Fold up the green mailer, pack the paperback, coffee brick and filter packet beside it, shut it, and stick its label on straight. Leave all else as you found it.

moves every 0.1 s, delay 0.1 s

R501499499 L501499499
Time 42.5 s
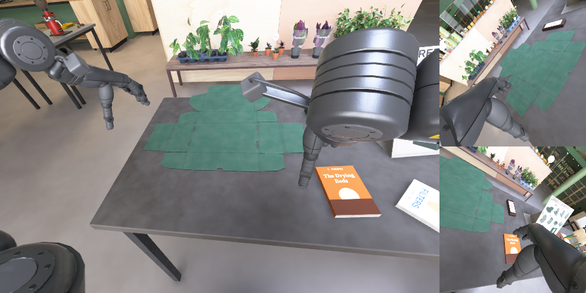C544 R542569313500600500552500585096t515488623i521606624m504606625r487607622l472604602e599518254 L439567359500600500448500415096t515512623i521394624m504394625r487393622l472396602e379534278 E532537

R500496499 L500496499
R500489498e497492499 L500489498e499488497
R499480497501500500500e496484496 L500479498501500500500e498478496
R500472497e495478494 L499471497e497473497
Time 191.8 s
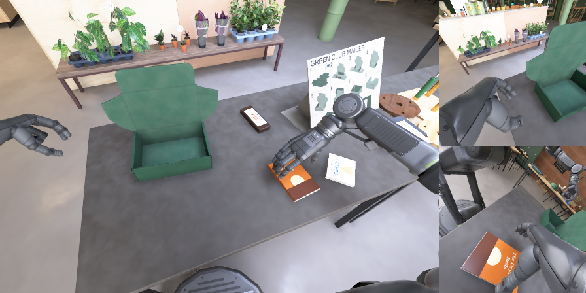C550 R567629339496600498410495458096t515478618i521614619m504616619r488615617l472612597e623580286 L398599338550586510521499402046t515484624i524423625m507423625r490459567l478461559e368558231 E490548

Rt500505503i500499501m500501500
R501509500t500501501i500501500m500499501
R500525500t500504502i500498501
R500535499t500508503i500495502m500496502
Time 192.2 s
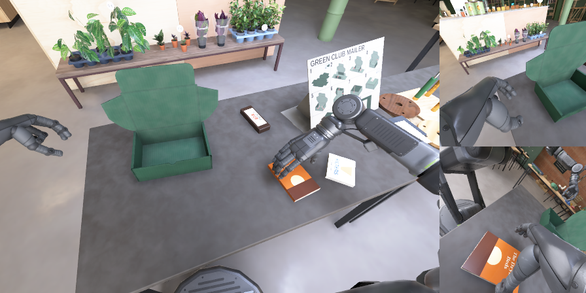C550 R567631339496600498409496458096t515479618i521614620m504615620r488615617l472612597e623580286 L398599338550586510521500402046t515484624i524423625m507423625r490459567l478461559e368558231 E490548

R500533499t500501500i500499500m500499500
R501522500i500502499m500501500
hold
hold
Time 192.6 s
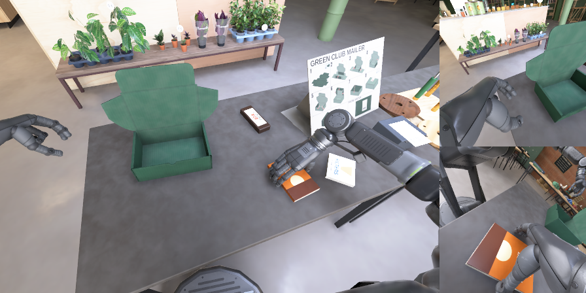C550 R567643339496600498410495458096t515481619i521612620m504614621r488615617l472612597e620585285 L398599338550586510521499402046t515484624i524423625m507423625r490459567l478461559e368558231 E490548

R500499499
hold
Rt500502502i500497502m500496502r500496502l500497502
Rt500503502i500495503m500494503r500495503l500496503
Rt500505503i500495503m500494503r500495503l500495503
Rt500502501i500494503m500495503r500496503l500495503
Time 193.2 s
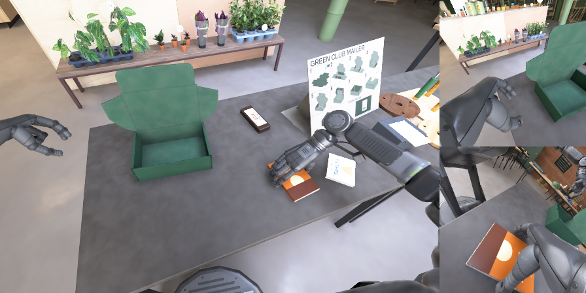C550 R567643339496600498409496458096t515481619i521611621m504611623r488612619l472610598e620585285 L398599338550586510521500402046t515484624i524423625m507423625r490459567l478461559e368558231 E490548

Rt500500499i500494503m500495502r500495502l500496503
Rt500499499m500495501r500494501l500497503
Ri500496501m500495500r500494500
Rt500498500i500496501m500496500r500495500l500497502
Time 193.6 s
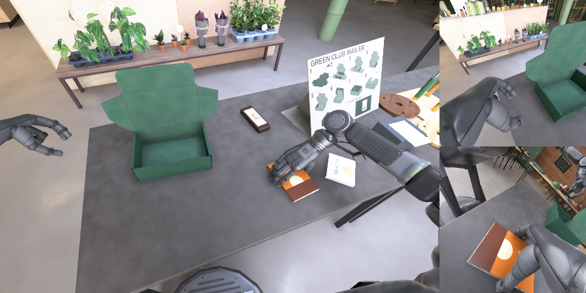C550 R567643339496600498409496458096t515483620i521605625m504605626r488606621l472605602e620585285 L398599338550586510521500402046t515484624i524423625m507423625r490459567l478461559e368558231 E490548

Ri500501500m500495500r500494500
Rm500495500r500494500
Rm500495500r500494500l500497501
Rm500495500r500499500l500497502
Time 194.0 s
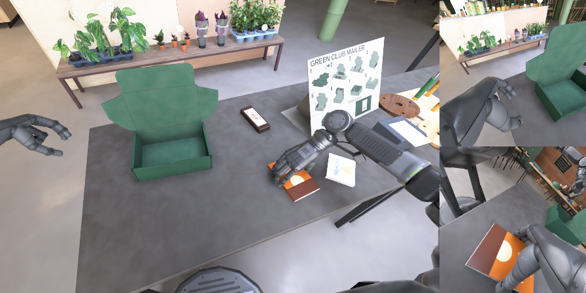C550 R567643339496600498410495458096t515480619i521602626m504599625r488599621l472602604e620585285 L398599338550586510521500402046t515484624i524423625m507423625r490459567l478461559e368558231 E490548

Rt500507502i501500500m499500500r500499500l500496502
Rt499514504i500496501m500499500r500498501
Rt499520505i500493502m500497500r500497501
Rt499518505i500493502m500493501r500495501
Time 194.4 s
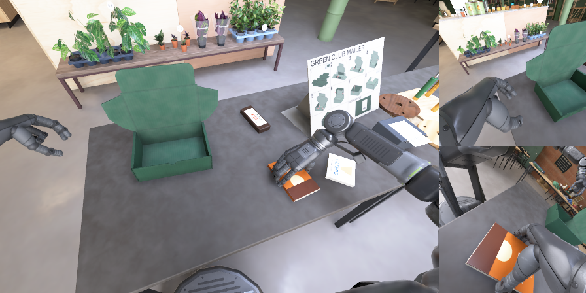C550 R567643339496600498409496458096t516482620i521601626m504599625r488599621l472598606e620585285 L398599338550586510521500402046t515484624i524423625m507423625r490459567l478461559e368558231 E490548

Rt499516504i500492502m500492500r500495501
R500499500
R500497500t498516504
R500489500t498516503
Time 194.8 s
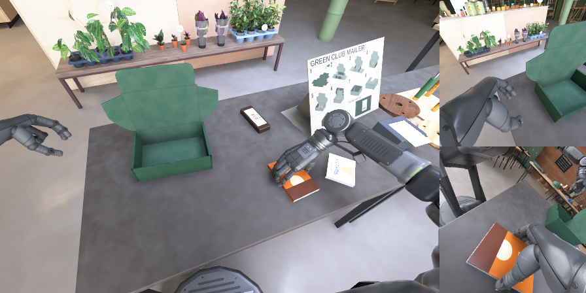C550 R567642339496600499410496458096t516484621i521601626m504600625r487600621l472597606e621585285 L398599338550586510521500402046t515484624i524423625m507423625r490459567l478461559e368558231 E490548

R500478500
R499461500
R495451501500503500500t496514502i500491502r501495501e508481503
R485454503500509500500
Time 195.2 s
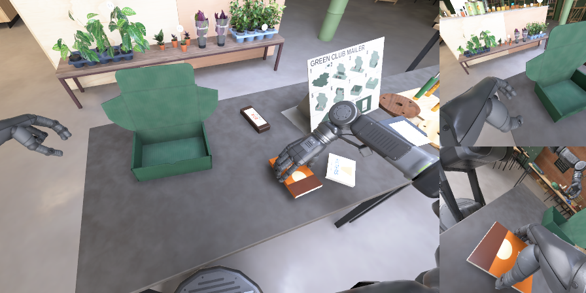C550 R567635339496600498409496458096t517486622i521603625m504601625r487600621l472597606e622583285 L398599338550586510521499402046t515484624i524423625m507423625r490459567l478461559e368558231 E490548

R473466505499517499500t495512502i500490503m501490501
R459479508499524499500
R451487510500530499500
R448491511500532500500
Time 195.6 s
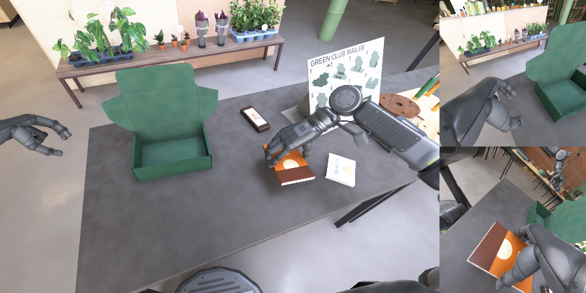C550 R555620342497600499402497481096t516486622i521603625m504601625r488601621l472597606e623579287 L398599338550586510521499402046t515484624i524423625m507423625r490459567l478461559e368558231 E490548

R449494510500531500500t495512502i500489503
R449494510500531500500
R449494510500531499500
R450494511500531499500
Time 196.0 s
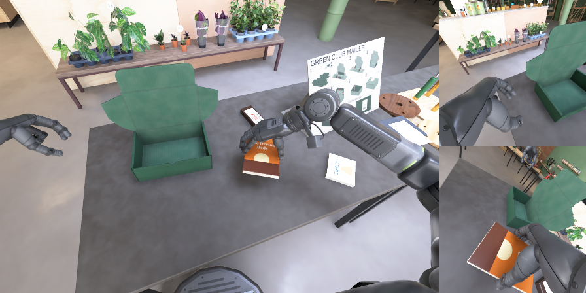C550 R535618346498600499403498524096t514486622i521602625m504601625r488601621l472597606e618582291 L398599338550586510521499402046t515484624i524423625m507423625r490459567l478461559e368558231 E490548

R450494511500531499500
R450494510500531499500t497511502
R448494510500531499500
R446494510501532500500
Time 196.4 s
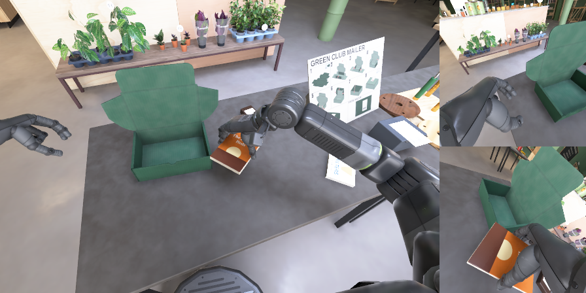C550 R516616350500600499421500561096t514485622i521602625m504601625r488601621l472597606e605588301 L398599338550586510521499402046t515484624i524423625m507423625r490459567l478461559e368558231 E490548

R444495509501531500500
R443495506502529500500
R442497504502526500500
R438498502502525500500
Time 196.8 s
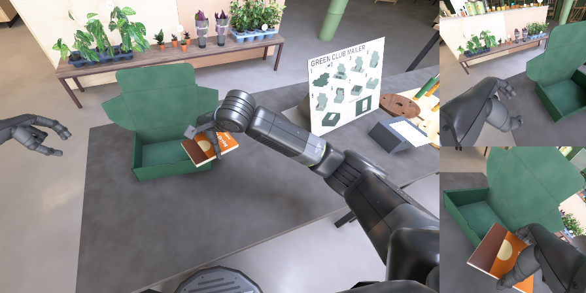C550 R494615354499600501451499587096t514485622i521602625m504601625r488601622l472597606e581593310 L399599338550586510521499402046t515484624i524423625m507423625r490459567l478461559e368558231 E490548

R436501504502523501500t499511502i499490502
R438505512502517501500e429492503
R447509519502511500500e441488501
R469507515
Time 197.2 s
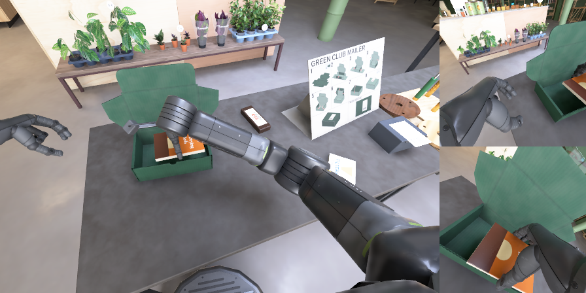C550 R469616357499600503476496597096t515485622i521602625m504600625r488600622l472597606e552593313 L399599338550586510521499402046t515484624i524423625m507423625r490459567l478461559e369558231 E490548

R489504506
hold
hold
hold
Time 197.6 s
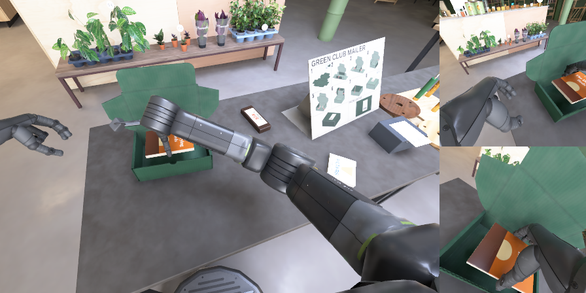C550 R464618360500600504479496598096t516485622i521602625m504600626r488600622l472597606e544591313 L399599337550586510521499402046t515484624i524423625m507423625r490459567l478461559e369558231 E490548

hold
R500514502
R500528504
R501539503
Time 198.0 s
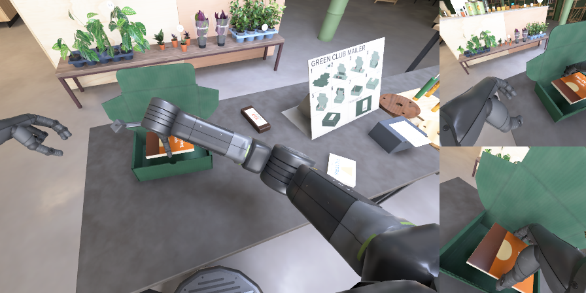C550 R464621361500600504479496598096t516485622i521602625m504600626r488600622l472597606e544591313 L399599338550586510521499402046t515484624i524423625m507423625r490459567l478461559e369558231 E490548

R501536502
R501534500
R501530499
R501524499e500506495
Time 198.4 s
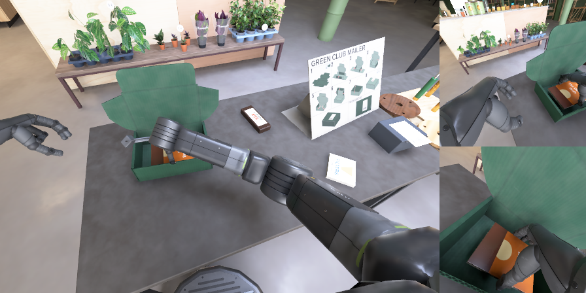C550 R463634362500600504479496598096t516485622i521602625m504600626r488600622l472597606e544597309 L399599337550586510521499402046t515484624i524423625m507423625r490459567l478461559e369558231 E490548

R501517499
hold
R501502499
hold
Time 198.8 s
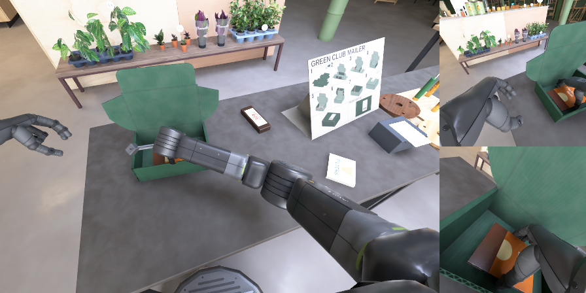C550 R463642362500600504478496598096t516485622i521602625m504600626r488600622l472597606e544599308 L399599338550586510521500402046t515484624i524423625m507423625r490459567l478461559e369558231 E490548

hold
Rt497508502i500492502m501493500r500496501
Rt499503501i500498501m500498500r500499500
Rt500499500i500501500m500501500r500501500
Ri500502499m500502500r500502500l500501499
Rt501500500i500503499m500503500r500503500l500502499
Rt500499500i500503499m500503500r500503500l500503499
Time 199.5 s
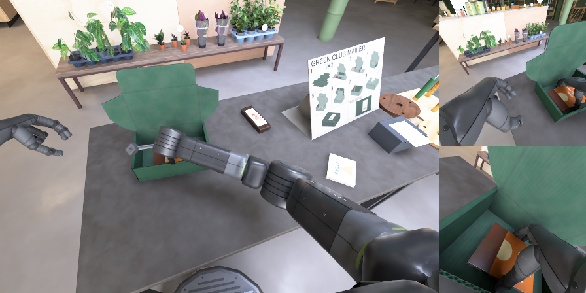C550 R463642362500600504479496598096t515482621i521602625m504601625r488601622l472597606e544599308 L399599338550586510521499402046t515484624i524423625m507423625r490459567l478461559e369558231 E490548

Rt500497499i500507497m500506499r500507499l500506497
Rt500497498i500511494m500508497r500509497l501506496
Rt500500499i500512494l500506496
Rt500502500i500508496m500504498
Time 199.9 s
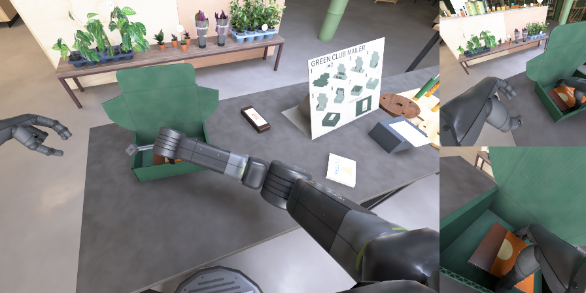C550 R463642361500600504479496598096t515480620i521606624m504606625r488606621l472601604e544599308 L399599338550586510521499402046t515484624i524423625m507423625r490459567l478461559e369558231 E490548

Rt499503501i500503498l499505497
hold
R501496500
R501484500t500501500
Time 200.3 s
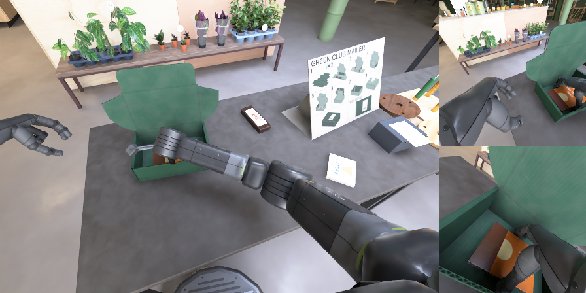C550 R463642361500600504478496598096t515482620i521610622m504611623r488612619l473604602e544599308 L399599338550586510521499402046t515484624i524423625m507423625r490459567l478461559e369558231 E490548

R501470499l500503498
R502460497
R502457494l499504498
R503455492e500485511
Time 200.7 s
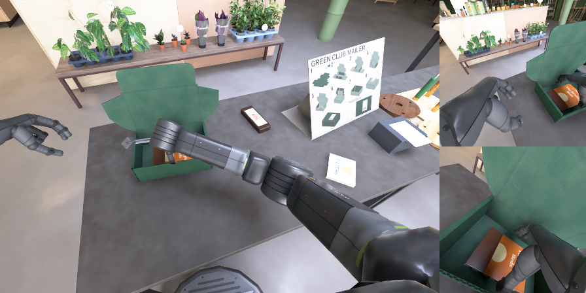C550 R464633361500600504479496598096t515483620i521609623m504611623r488612619l472608600e544596309 L399599338550586510521499402046t515484624i524423625m507423625r490459567l478461559e369558231 E490548

R503457492l500501499e499484510
R502471494
hold
R501498498
